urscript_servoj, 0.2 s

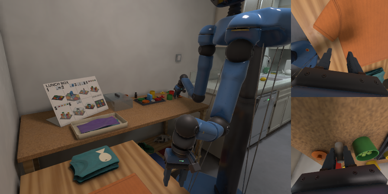R joints 79 0 114 7 -90 -16, 191 -633 35, 20 -37 -91, 88 48 0, 26. L joints 46 15 102 5 -111 -128, 404 529 49, 12 1 -99, 99 10 12, 47. Torso joints 690. Base. Camera 516 1019 516, -1 -96 -29, -100 0 2
servoj([1.3762, -0.0032, 1.9937, 0.1277, -1.5715, -0.2825]) # right
rq_move(185) # right
servoj([0.8089, 0.2576, 1.7743, 0.0863, -1.9352, -2.2423]) # left
rq_move(127) # left
set_torso([0.690])
set_base([0.000, 0.000, 0.0000])

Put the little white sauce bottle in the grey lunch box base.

servoj([1.3754, -0.0031, 1.9927, 0.1271, -1.5706, -0.2820]) # right
rq_move(198) # right
set_base([0.000, 0.000, -0.0001])
